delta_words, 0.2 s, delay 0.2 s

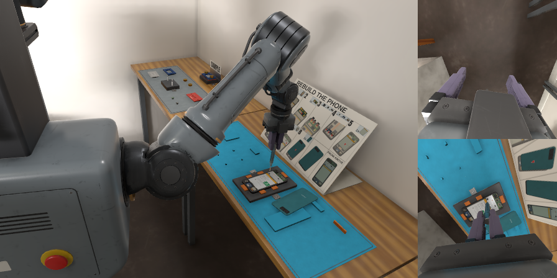R 250 601 887, 0 100 0, 98 0 17, 14. L -366 799 838, 0 100 0, 98 0 19, 94. Base. Camera 1572, 2 55 84, 100 -3 0

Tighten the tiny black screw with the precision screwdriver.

R right 0 ccw 49 close 9 L right 0 B500500500
